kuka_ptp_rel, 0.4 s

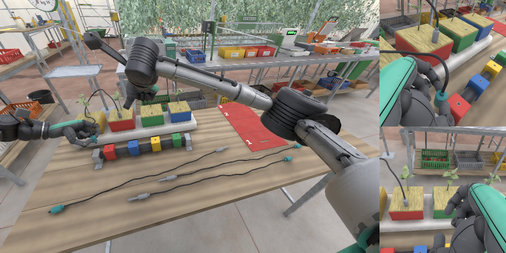R joints 86 24 -70 102 44 -85 103, 560 37 1111, 21 45 -87, 92 -40 2, 18, tips 17 24 106, 17 70 108, 6 44 74, -10 40 66, -21 39 59. L joints 67 44 -63 55 129 -67 -22, 586 201 956, -36 -66 -66, -87 50 -3, 5, tips 18 -33 106, 19 -60 108, 6 -45 62, -11 -43 55, -22 -42 51. Torso joints 286. Base. Head -16 35. Camera 121 -24 1351, 74 -23 -64, -28 -96 2

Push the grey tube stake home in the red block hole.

R: PTP_REL {A1 -0.06, A2 0.02, A3 -0.02, A4 0.04, A5 -0.06, A6 0.03, A7 0.03}
R: GRIP(18.2)
L: PTP_REL {A1 -0.42, A2 0.43, A3 0.00, A4 1.58, A5 -0.17, A6 0.88, A7 0.70}
L: GRIP(0.0)
